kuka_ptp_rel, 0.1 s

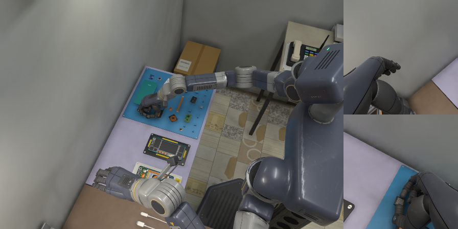R joints 23 53 -71 65 46 -49 30, 618 -32 827, -7 26 -96, 97 22 0, 6, tips 18 31 107, 18 61 108, 6 44 70, -9 40 62, -21 39 56. L joints 92 85 -57 110 82 -73 17, 453 390 1157, 26 0 -97, -97 0 -26, 96, tips 15 12 123, 21 -106 124, 4 -106 125, -12 -107 122, -28 -104 102. Torso joints 584. Base. Camera 195 613 2029, 23 -50 -84, -88 -48 4

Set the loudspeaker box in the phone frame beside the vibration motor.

R: PTP_REL {A1 0.09, A2 0.33, A3 0.24, A4 0.53, A5 0.08, A6 -0.69, A7 0.18}
R: GRIP(0.0)
R: SET_middle({middle_x 0.0, middle_y 0.0, middle_z -1.5})
